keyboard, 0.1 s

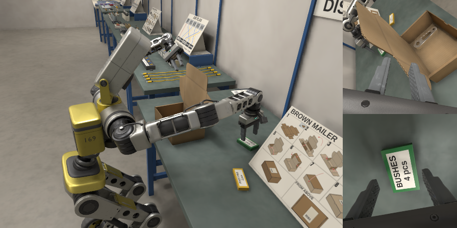R 374 666 1007, 9 99 5, -83 10 -54, 69. L 47 446 1337, 31 49 -81, -66 73 19, 31. Base. Camera 724, 1 48 87, 100 -1 0

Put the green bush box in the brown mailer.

L> d3 r3 s2 k4 q3 j6
